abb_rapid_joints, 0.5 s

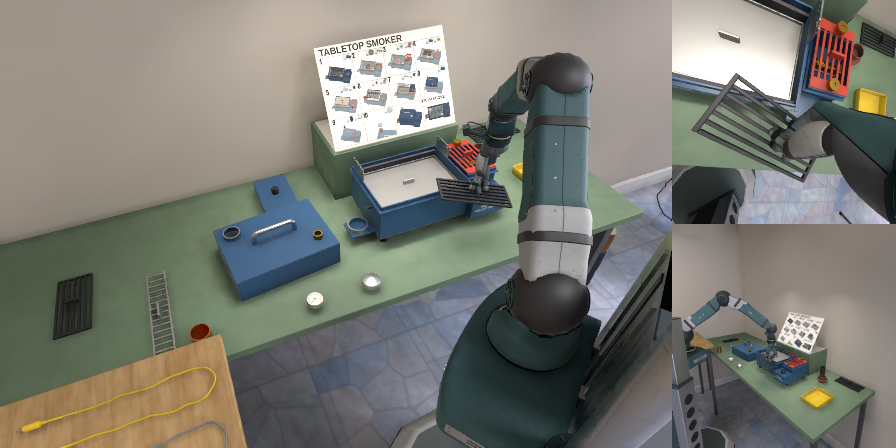R joints 64 43 87 52 1, 300 -455 183, -26 57 -78, 32 -71 -63, 0, tips 39 61 114, 21 49 122, 5 41 112. Torso joints 650. Base. Camera 76 519 960, 43 -58 -69, -82 -57 -3
MoveAbsJ [64.0,43.0,86.9,52.1,1.3], vmax, fine, tool0;
g_MoveTo 0.0;
Set_thumb [38.9,61.1,113.6];
Set_index [21.1,49.5,122.0];
Set_middle [5.3,41.2,111.7];
Set_torso [649.5];
Set_base [0.0,0.0,0.0];

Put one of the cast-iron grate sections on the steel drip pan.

MoveAbsJ [56.3,42.6,82.6,58.4,29.6], vmax, fine, tool0;
g_MoveTo 0.2;
Set_thumb [16.9,58.0,117.4];
Set_index [21.6,46.0,120.2];
Set_middle [5.3,41.1,111.7];
Set_base [-0.1,0.0,0.0];
